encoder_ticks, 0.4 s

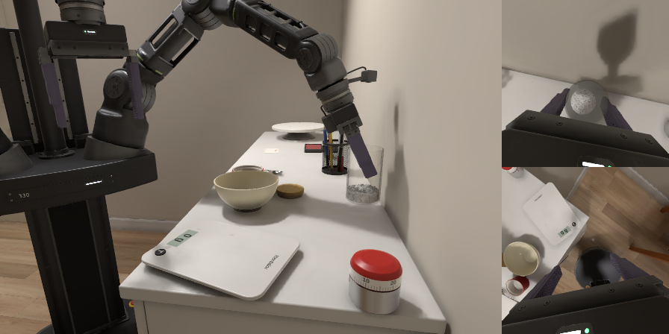R joints -68 25 -28 99 -5 69 40, 396 73 237, 6 2 -100, 6 -100 -1, 110. L joints 35 28 9 85 -45 39 42, 579 553 99, 30 30 -91, 70 -71 0, 71. Torso joints 542. Camera 975 -8 282, -81 53 -27, 56 83 -4
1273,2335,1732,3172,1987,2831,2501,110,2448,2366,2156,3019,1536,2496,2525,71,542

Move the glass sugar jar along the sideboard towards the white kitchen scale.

1259,2353,1756,3191,1930,2675,2441,110,2321,2331,2132,3129,1465,2497,2673,61,543
